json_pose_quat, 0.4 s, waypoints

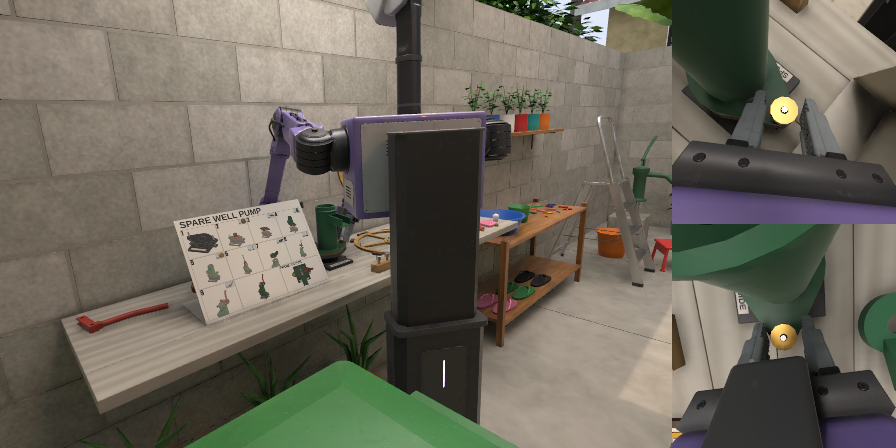R 496 114 881, -26 35 -90, 80 59 0, 39. L 419 241 881, -31 -66 -69, -90 43 0, 39. Base. Camera -929 364 1282, 96 -16 -23, -17 -98 -5
{"right": {"position": [0.496, 0.114, 0.881], "rotation": [0.199, -0.439, -0.870, -0.101], "gripper": 0.039}, "left": {"position": [0.419, 0.241, 0.881], "rotation": [0.335, 0.489, -0.777, 0.212], "gripper": 0.039}, "base": [0.000, 0.000, 0.000]}

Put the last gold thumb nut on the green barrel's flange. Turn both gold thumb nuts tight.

{"right": {"position": [0.495, 0.114, 0.882], "rotation": [0.193, -0.491, -0.841, -0.116], "gripper": 0.017}, "left": {"position": [0.418, 0.241, 0.882], "rotation": [0.347, 0.440, -0.806, 0.192], "gripper": 0.017}, "base": [0.000, 0.000, -0.001]}
